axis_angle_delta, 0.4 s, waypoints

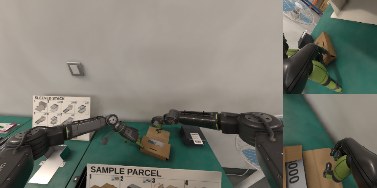R 579 -89 52, -5 7 -100, 87 49 -1, 11, tips 17 28 105, 18 64 106, 6 43 73, -10 40 65, -21 39 59. L 471 56 42, 15 -14 -98, 32 94 -9, 71, tips 15 12 123, 14 -106 124, 6 -43 74, -10 -40 66, -21 -39 60. Base. Camera 113 2 617, 86 2 -51, 2 -100 0

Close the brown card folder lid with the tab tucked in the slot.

right position: 3.0 0.2 -1.5; rotation: -0.13 0.11 -0.99 28.0; gripper: 1.5; thumb: 0.0 -0.2 0.2; index: 0.0 0.3 0.2; middle: 0.0 0.1 0.1; ring: 0.0 0.0 0.1; little: -0.1 0.0 0.1
left position: -0.2 0.3 -0.8; rotation: 0.98 -0.05 -0.19 1.8; gripper: 5.6; thumb: 0.0 0.0 0.0; index: 0.5 0.8 0.3; middle: 0.0 -0.1 0.0; ring: 0.0 0.0 0.0; little: 0.0 0.0 0.0
base: 0.0 0.0 0.0
